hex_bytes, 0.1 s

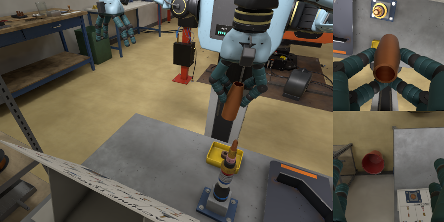R -185 207 725, 0 100 0, 88 0 -48, 112, tips 19 -66 131, 19 66 131, -19 66 131, -19 -66 131. L 142 218 356, 0 100 2, -95 -1 31, 22, tips 19 18 129, 19 -20 131, -19 -5 125, -19 4 125. Base. Camera 554, 0 59 81, 100 0 0

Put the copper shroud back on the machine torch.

7FB8048008008008000008008008008008008008008008008008008008677D9837800800800EF7800800800800800800800800800800800800800800800
